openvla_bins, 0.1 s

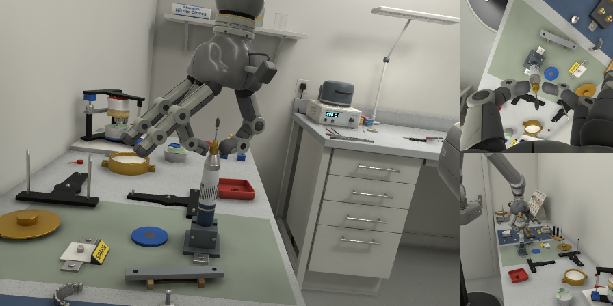R -27 -1 587, -18 96 24, -84 -2 -54, 20, tips 0 -23 158, 30 125 157, 0 20 160, -30 125 157. Camera 1181, 13 -96 -26

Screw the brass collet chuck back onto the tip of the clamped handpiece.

128 128 128 133 89 117 34 128 128 128 128 128 128 128 128 128 128 128 128
